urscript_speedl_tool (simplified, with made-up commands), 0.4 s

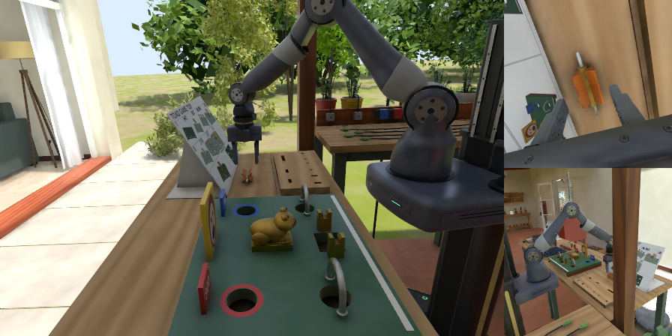R -35 321 959, 0 100 0, 100 0 -3, 59. Base. Camera 393, -2 34 94, 100 5 0

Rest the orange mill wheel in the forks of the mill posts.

speedl(in_tool([-0.001, 0.001, 0.005, 0.00, 0.00, 0.00]), a=5)
rq_move(119)
set_base([0.000, 0.000, 0.000])
